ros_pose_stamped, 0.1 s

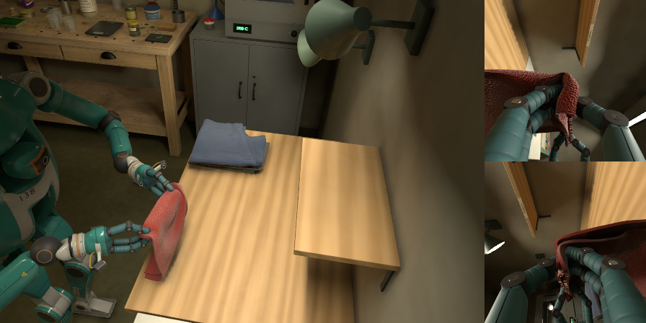R 518 -89 1003, 87 49 -10, -10 -1 -99, 1, tips 0 -10 144, 12 8 145, -12 9 145. L 528 78 999, 87 -48 12, -14 -2 99, 3, tips 0 11 145, 12 -10 146, -12 -8 145. Base. Camera 865 -614 1783, -13 74 -66, 98 20 3
right_pose: {position: {x: 0.5183, y: -0.0894, z: 1.0033}, orientation: {x: -0.632, y: 0.386, z: -0.325, w: 0.588}}
right_gripper: {position: 0.0010}
right_thumb: {thumb_x: 0.0000, thumb_y: -0.0096, thumb_z: 0.1436}
right_index: {index_x: 0.0115, index_y: 0.0076, index_z: 0.1447}
right_middle: {middle_x: -0.0115, middle_y: 0.0094, middle_z: 0.1450}
left_pose: {position: {x: 0.5278, y: 0.0779, z: 0.9992}, orientation: {x: 0.586, y: 0.313, z: 0.410, w: 0.625}}
left_gripper: {position: 0.0034}
left_thumb: {thumb_x: 0.0000, thumb_y: 0.0115, thumb_z: 0.1454}
left_index: {index_x: 0.0115, index_y: -0.0105, index_z: 0.1464}
left_middle: {middle_x: -0.0115, middle_y: -0.0075, middle_z: 0.1453}
base: {forward: 0.0000, left: 0.0000, turn_left: 0.000}

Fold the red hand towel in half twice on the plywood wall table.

right_pose: {position: {x: 0.5164, y: -0.0891, z: 1.0067}, orientation: {x: -0.630, y: 0.381, z: -0.330, w: 0.591}}
right_gripper: {position: 0.0000}
right_thumb: {thumb_x: 0.0000, thumb_y: 0.0148, thumb_z: 0.1288}
right_index: {index_x: 0.0115, index_y: -0.0105, index_z: 0.1353}
right_middle: {middle_x: -0.0115, middle_y: -0.0090, middle_z: 0.1358}
left_pose: {position: {x: 0.5248, y: 0.0775, z: 1.0033}, orientation: {x: 0.582, y: 0.306, z: 0.417, w: 0.628}}
left_gripper: {position: 0.0000}
left_thumb: {thumb_x: 0.0000, thumb_y: -0.0022, thumb_z: 0.1391}
left_index: {index_x: 0.0115, index_y: 0.0011, index_z: 0.1417}
left_middle: {middle_x: -0.0115, middle_y: 0.0007, middle_z: 0.1416}
